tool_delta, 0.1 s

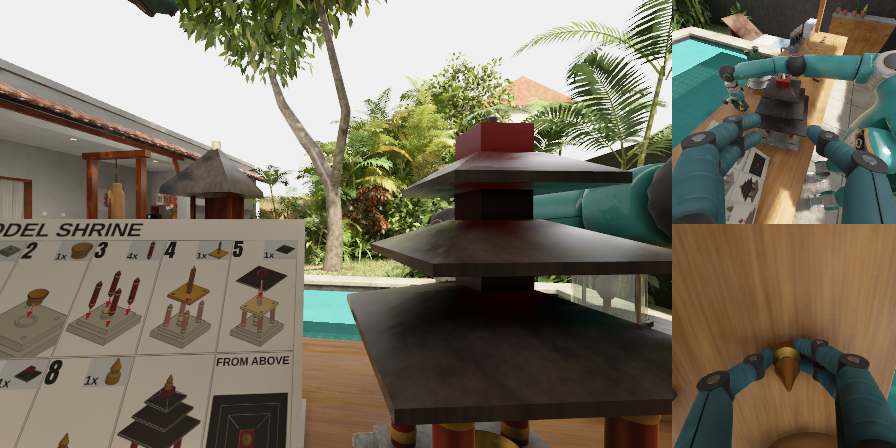R 194 243 501, 0 100 -1, 24 0 97, 19, tips 0 -17 144, 12 17 145, -12 20 146. L -115 -171 181, 83 53 19, 22 0 -98, 50, tips 0 34 145, 12 -33 147, -12 -33 147. Base. Head -18 0. Camera 1109, 0 0 100, 100 0 0

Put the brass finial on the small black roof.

R500500500500500500485t500513495i500491497m500487496 L500500500500500500501t500500500i500500500m500500500 B500500500
